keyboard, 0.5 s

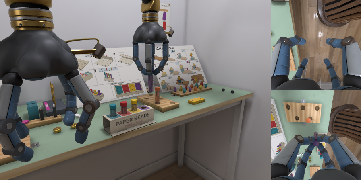R 57 103 684, 0 100 0, -19 1 -98, 17, tips 0 -17 178, 18 0 178, 0 19 178, -18 0 178. L -162 155 296, 0 100 0, 98 0 -18, 99, tips 0 60 179, 60 0 178, 0 -60 179, -60 0 179. Base. Camera 283, -1 25 97, 100 2 0

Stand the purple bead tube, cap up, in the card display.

R> a30 f27 s65 x15
